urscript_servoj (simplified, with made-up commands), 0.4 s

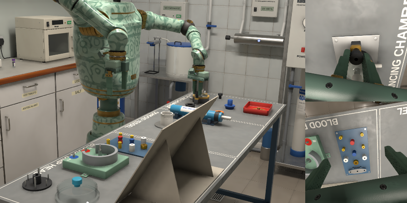R joints 6 121 -28 120 125 -62 33, 308 -479 224, 0 0 -100, 0 100 0, 110. L joints 85 47 -109 105 -126 79 -71, 426 232 73, 0 0 -100, -93 36 0, 25. Torso joints 390. Base. Camera 1058 -1883 601, -38 89 -26, 92 40 3
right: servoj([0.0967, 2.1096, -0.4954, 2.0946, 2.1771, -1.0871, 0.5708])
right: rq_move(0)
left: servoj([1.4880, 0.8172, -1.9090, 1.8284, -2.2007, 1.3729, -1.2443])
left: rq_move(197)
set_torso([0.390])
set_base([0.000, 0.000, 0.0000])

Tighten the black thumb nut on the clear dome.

left: servoj([1.5868, 0.7850, -2.0480, 1.8243, -2.1109, 1.2729, -2.1006])
left: rq_move(227)
